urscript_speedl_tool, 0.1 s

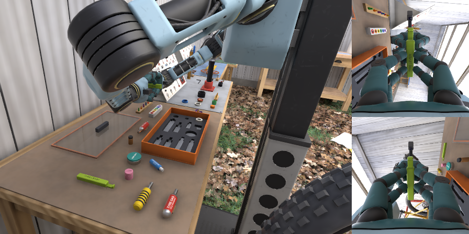R -91 239 781, -28 -14 -95, 4 99 -16, 12, tips 18 -14 131, 19 14 131, -19 14 131, -19 -13 131. L -78 235 757, 28 13 95, -5 -99 14, 11, tips 18 13 131, 19 -14 131, -19 -14 131, -19 13 131. Base. Camera 422, 3 42 91, 100 -8 0

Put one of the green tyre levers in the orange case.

speedl(in_tool([0.000, 0.000, 0.000, 0.00, 0.00, 0.00]), a=5) # right
rq_move(214) # right
set_thumb([0.001, -0.024, 0.003]) # right
set_index([0.000, 0.025, 0.003]) # right
set_middle([0.000, 0.026, 0.002]) # right
set_ring([0.000, -0.025, 0.001]) # right
speedl(in_tool([0.000, 0.000, 0.000, 0.00, 0.00, 0.00]), a=5) # left
rq_move(255) # left
set_thumb([0.000, 0.000, 0.000]) # left
set_index([0.000, 0.000, 0.000]) # left
set_middle([0.000, 0.000, 0.000]) # left
set_ring([0.000, 0.000, 0.000]) # left
set_base([0.000, 0.000, 0.00])
